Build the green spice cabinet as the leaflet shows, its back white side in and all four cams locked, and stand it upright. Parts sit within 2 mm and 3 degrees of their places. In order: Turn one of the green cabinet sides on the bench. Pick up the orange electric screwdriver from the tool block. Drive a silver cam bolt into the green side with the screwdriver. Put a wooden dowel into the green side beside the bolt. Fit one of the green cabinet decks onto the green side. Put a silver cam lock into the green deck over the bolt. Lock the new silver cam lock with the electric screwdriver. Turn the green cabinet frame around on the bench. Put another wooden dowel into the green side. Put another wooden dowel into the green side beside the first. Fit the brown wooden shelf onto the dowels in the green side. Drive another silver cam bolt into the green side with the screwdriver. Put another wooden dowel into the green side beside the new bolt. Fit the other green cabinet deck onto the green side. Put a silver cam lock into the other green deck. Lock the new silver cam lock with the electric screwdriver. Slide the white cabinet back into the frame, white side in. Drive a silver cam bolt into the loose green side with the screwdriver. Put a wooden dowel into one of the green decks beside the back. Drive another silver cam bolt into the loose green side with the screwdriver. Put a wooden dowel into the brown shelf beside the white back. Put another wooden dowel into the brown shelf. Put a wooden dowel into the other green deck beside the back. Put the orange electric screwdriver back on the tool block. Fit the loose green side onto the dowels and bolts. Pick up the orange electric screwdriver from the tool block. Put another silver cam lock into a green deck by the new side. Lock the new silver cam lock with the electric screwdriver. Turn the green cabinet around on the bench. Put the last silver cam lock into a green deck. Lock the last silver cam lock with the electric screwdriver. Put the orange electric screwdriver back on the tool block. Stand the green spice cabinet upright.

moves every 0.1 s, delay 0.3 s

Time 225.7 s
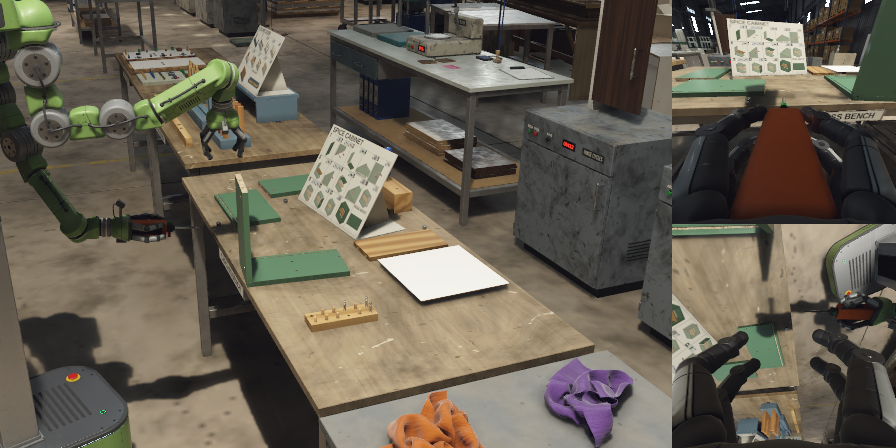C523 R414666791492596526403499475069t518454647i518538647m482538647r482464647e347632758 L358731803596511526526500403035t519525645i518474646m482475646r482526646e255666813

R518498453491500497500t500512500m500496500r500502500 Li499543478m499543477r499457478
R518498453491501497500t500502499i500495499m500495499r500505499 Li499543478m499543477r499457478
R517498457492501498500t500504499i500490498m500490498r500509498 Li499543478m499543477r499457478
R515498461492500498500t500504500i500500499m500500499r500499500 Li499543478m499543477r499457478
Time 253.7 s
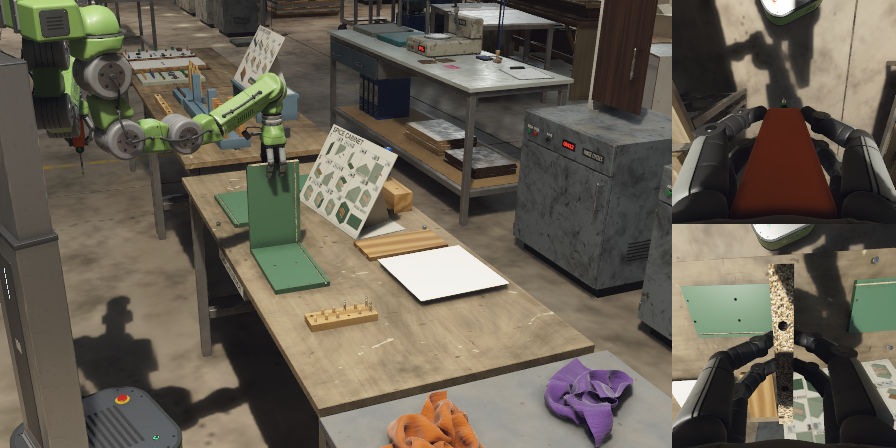C523 R450682792500600500467500594009t518488645i518513646m482513645r482488646e392638744 L273686889500600500403500475035t519525645i518474646m482475646r482526646e287650818

R520497501500517499500
R521497500500519499500i500459473r500540472
R521497499501519500500
R521497497501518500500
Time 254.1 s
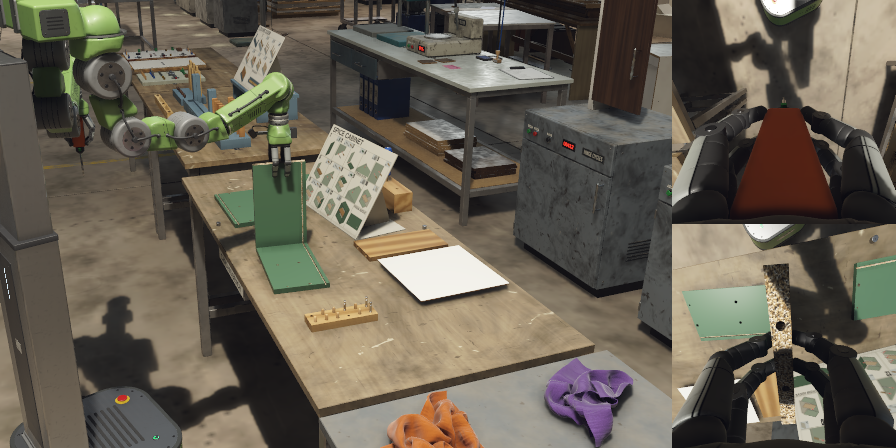C523 R455681793500600499481500598009t518487646i518512646m482514646r482489646e396637746 L273686889500600500403500475035t519525645i518474646m482475646r482526646e287650818

R521497495500519499500
R521497494500519499500
R521497492501519499500
R521497491501519499500t501530482m499459472
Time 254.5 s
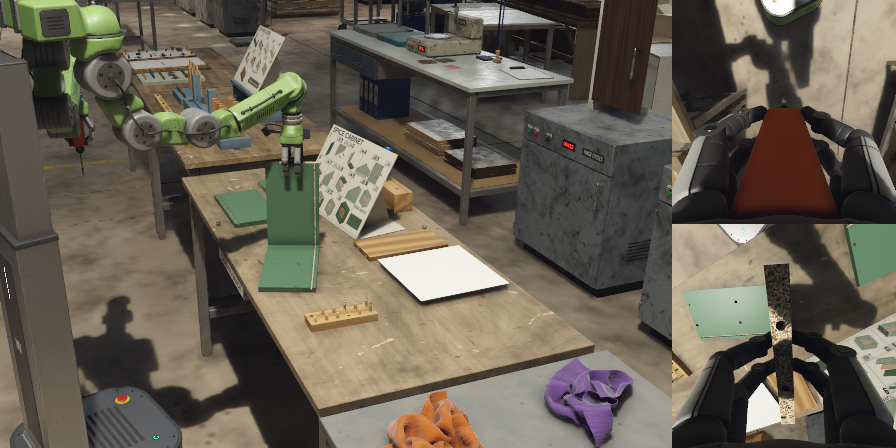C523 R465681793499600500509500600009t518487646i518512646m482514646r482489646e403635749 L273686888500600500403500475035t519525645i518474646m482475646r482526646e287650818

R520497489500519499500
R519497489500518500500
R519497487500518500500
R517497486500519499500
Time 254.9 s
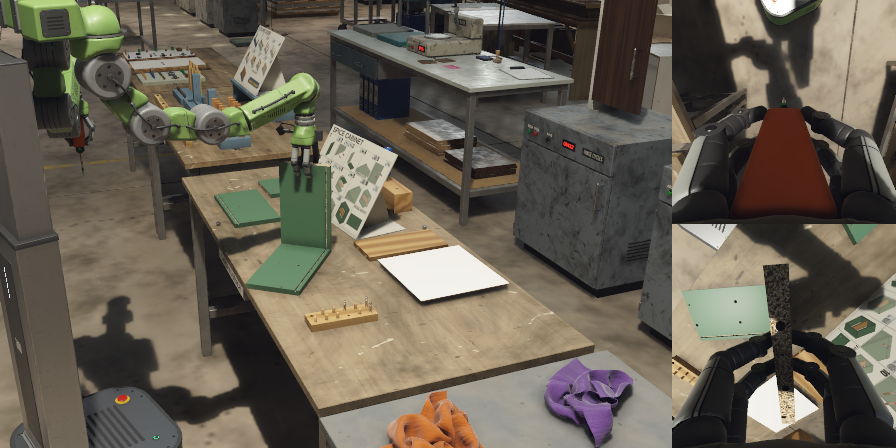C523 R475681790500600500536500593009t518487646i518512646m482514646r482488646e410633749 L273686888500600500403500475035t519525645i518474646m482475646r482526646e287650818

R516497484500519499500
R515497483500519499500
R515497482500519499500
R513497482500518500500
